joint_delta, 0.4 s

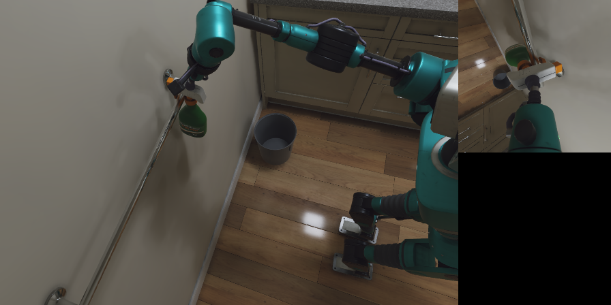R joints 127 4 -48 36 -131 93 -65, 647 -37 1179, 54 5 -84, 84 -3 54, 0. Torso joints 411. Camera 331 323 1710, 27 -36 -89, -93 -32 -16

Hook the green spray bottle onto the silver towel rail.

R488501486518491492507500
